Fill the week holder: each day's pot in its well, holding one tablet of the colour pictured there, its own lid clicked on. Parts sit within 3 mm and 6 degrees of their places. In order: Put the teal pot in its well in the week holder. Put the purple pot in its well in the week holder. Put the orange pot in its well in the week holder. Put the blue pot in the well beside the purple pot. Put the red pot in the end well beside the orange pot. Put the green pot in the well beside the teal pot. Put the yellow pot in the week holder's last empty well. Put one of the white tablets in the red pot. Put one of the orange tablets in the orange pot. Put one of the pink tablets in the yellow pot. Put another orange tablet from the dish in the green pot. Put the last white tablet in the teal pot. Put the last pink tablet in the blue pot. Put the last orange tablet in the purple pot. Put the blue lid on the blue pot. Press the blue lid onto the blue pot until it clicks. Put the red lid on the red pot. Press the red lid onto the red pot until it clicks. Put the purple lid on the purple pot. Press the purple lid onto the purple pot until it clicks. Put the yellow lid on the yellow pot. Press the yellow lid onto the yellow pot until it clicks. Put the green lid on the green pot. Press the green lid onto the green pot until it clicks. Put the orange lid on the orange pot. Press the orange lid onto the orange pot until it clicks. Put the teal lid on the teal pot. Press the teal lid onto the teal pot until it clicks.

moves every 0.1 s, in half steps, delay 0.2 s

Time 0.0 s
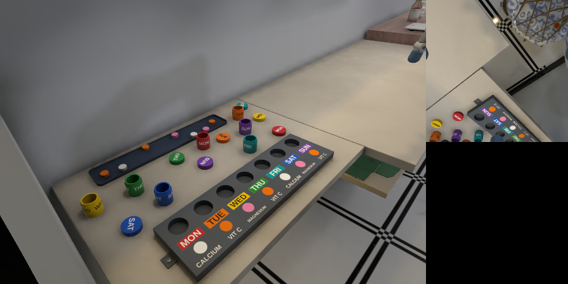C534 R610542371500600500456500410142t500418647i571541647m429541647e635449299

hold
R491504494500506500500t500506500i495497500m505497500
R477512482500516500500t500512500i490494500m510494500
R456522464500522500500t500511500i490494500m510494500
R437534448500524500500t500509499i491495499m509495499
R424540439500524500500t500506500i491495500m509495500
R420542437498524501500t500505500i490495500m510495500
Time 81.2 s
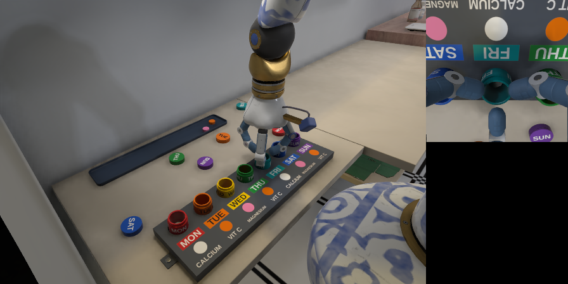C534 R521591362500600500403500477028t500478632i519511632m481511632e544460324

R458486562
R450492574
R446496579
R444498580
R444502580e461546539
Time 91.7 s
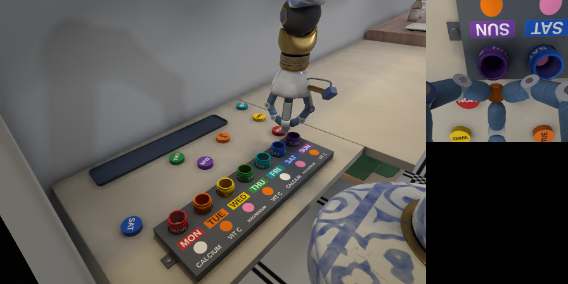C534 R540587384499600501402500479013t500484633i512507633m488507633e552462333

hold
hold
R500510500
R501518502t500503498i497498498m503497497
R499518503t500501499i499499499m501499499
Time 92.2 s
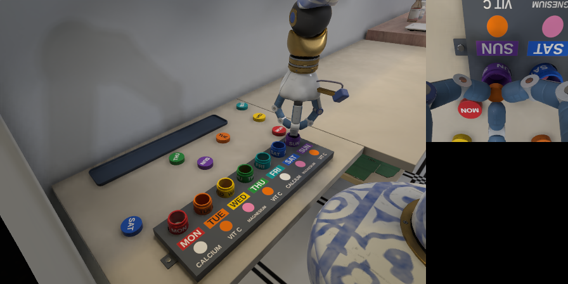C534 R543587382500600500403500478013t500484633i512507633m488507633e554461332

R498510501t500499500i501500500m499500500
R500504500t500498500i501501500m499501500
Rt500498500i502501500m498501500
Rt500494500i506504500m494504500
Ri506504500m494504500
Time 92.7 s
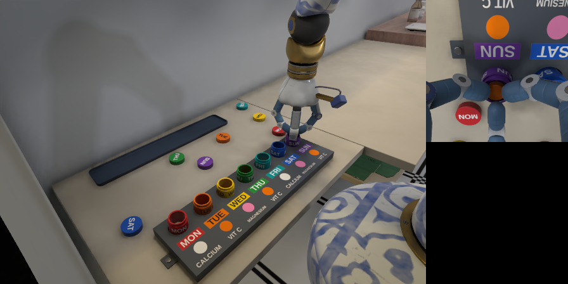C534 R543591382500600500403500478015t500483633i513507633m487507633e553462335

hold
R500496500500502500500t500500499i502501500m498501500
R498482508499516503500t500495499i505503500m495503500
R495464515499530503500t500490500i509505500m491505500
R488454507499536503500t500487505i513508507m487508507
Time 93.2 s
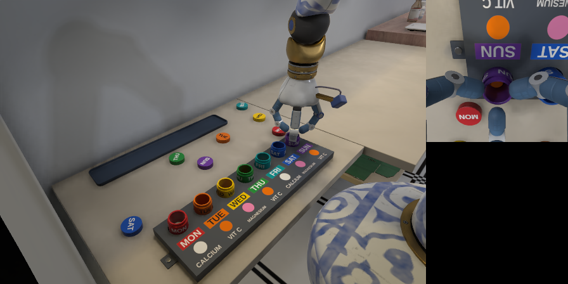C534 R543591382500600500402500478028t500478633i519511633m481511633e553462335

R476456496499536503500t500484513i512507511m488507511
R472470489501538502500t500484512i515509512m485509512
R475486490501536502500t500483508i516509508m484509508
R484496493498522501500t500485502i517509503m483510503
Rt500481501i516509501m484509501
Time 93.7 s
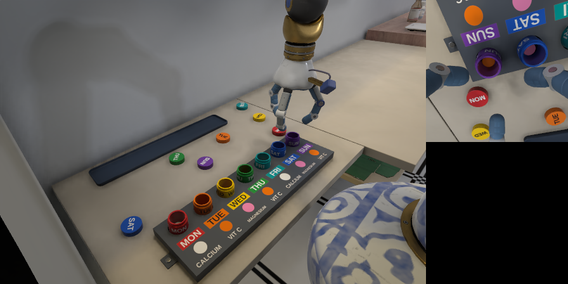C534 R538581383498600501401498513072t500455645i538522645m462522645e552459327

R500500500500500500500
Rt500492500
hold
hold
R490500504
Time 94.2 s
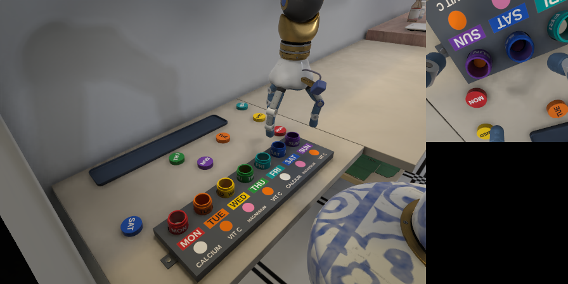C534 R536580382498600501402498519114t500435647i556532647m444532647e552459327

R478502509
R464508513
R457516515e467518516
R465530512
R478542509
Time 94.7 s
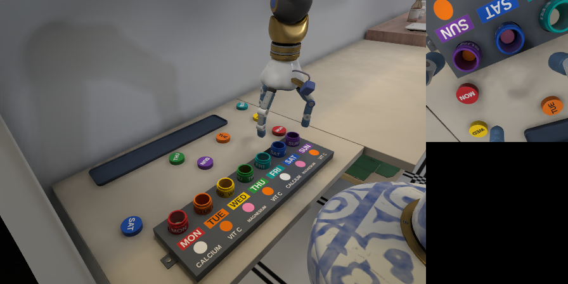C534 R531582384498600500402498519114t500435647i556532647m444532647e550460329

R490544504
R497542502
R500532500
R500520500
R502508499
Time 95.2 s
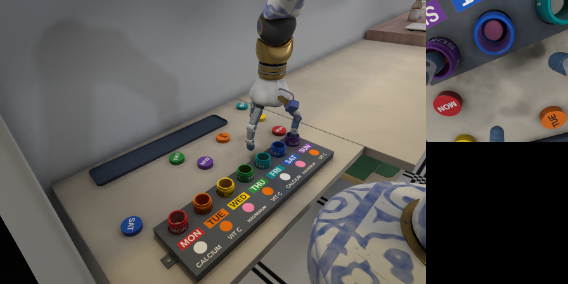C534 R526593386498600500402498519114t500435647i556532647m444532647e543467336

hold
R501500497
R498498497
R498494497
R500486500
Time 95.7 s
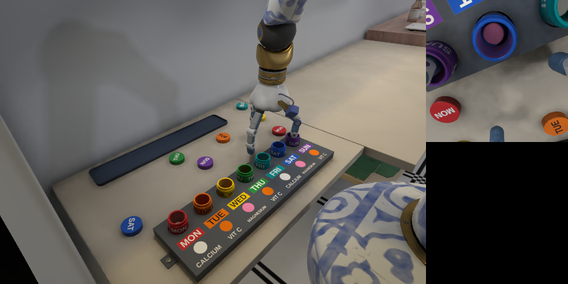C534 R526594385498600500402498519114t500434647i556532647m444532647e542467337

R502468499
R503452498
R509446492
R514452484
R519468478
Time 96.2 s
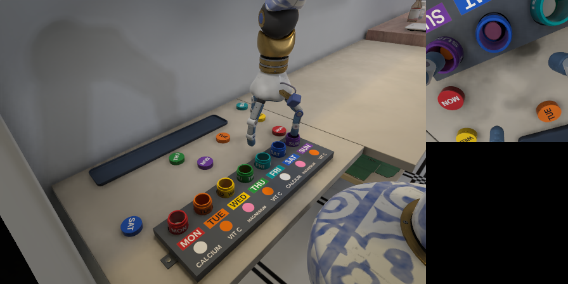C534 R527585385497600501402497519114t500434647i556532647m444532647e546462331

R522486479
R515496486
R506498494
hold
hold
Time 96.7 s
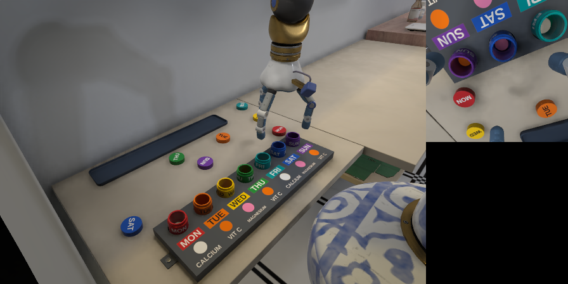C534 R531580380497600501402497519114t500434647i556532647m444532647e550459326

R489500490
R478500476
R464500461
R451500448
R447500441
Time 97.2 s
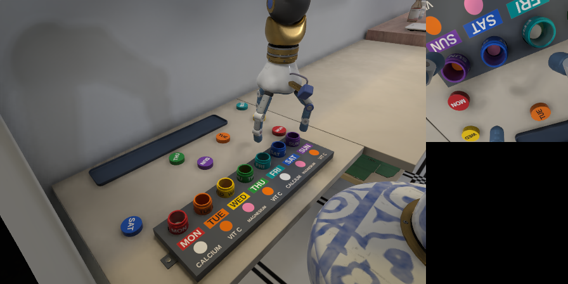C534 R527580376498600501402498519114t500434647i556532647m444532647e549458324

R448500443
R458500456
R472500470
R488500484
hold
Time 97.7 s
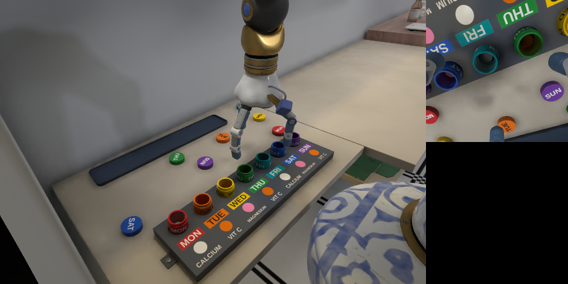C534 R515581363498600501402498519114t500434647i556532647m444532647e546457317

hold
hold
R488500503
R476502508
R464508511
R457514515
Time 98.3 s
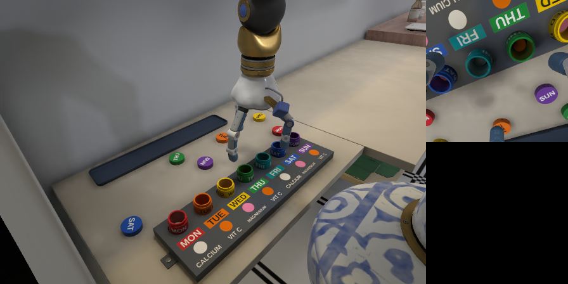C534 R513581362498600500402498519114t500434647i556532647m444532647e545457318

R465530512
R478542507
R492546503e471522518
R498540501e476520515
R500530500
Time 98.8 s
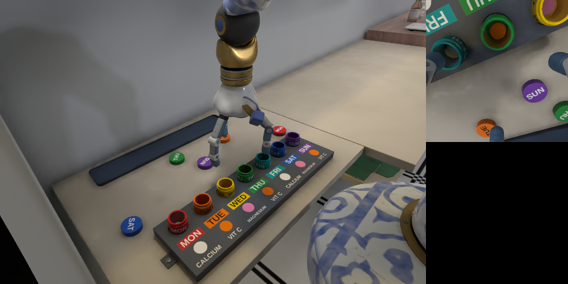C534 R505587365498600500402498519114t500434647i556532647m444532647e538462322

R500520500
R502510499
hold
R499500498
R498500497
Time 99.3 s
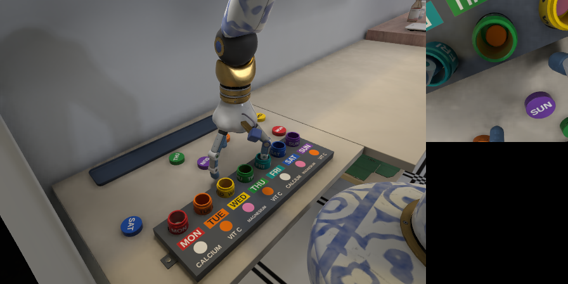C534 R505594365498600500402498519114t500434647i556532647m444532647e534465325

R498494497
R499486498
R502470499
R502454499
R507446493
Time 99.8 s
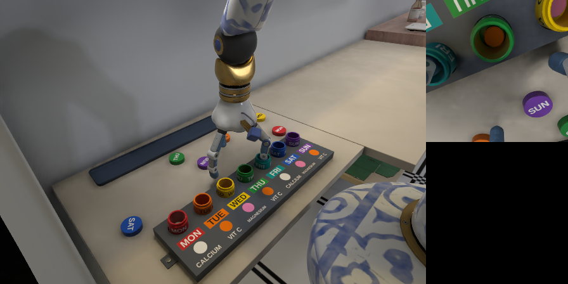C534 R505593364498600501402498519114t500434647i556532647m444532647e534465324

R515448486
R522466482
R522484482
R515496486
hold
